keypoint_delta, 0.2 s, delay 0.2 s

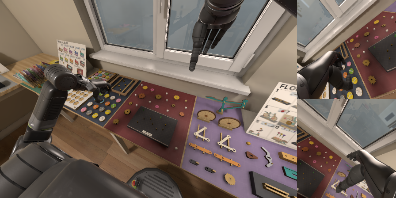R 139 144 300, 0 100 0, 40 0 92, 96, tips 15 -12 123, 21 106 124, 4 106 125, -13 107 122, -28 104 102. L -244 386 371, 0 100 0, -41 0 -91, 26, tips 16 -19 110, 16 -75 110, 7 -43 74, -10 -40 65, -21 -39 59. Camera 576, -2 74 67, 100 3 0

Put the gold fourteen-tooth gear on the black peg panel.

R500500500 L510605472497501496501501504t500503498i500497497m500500501r500500501l500500501
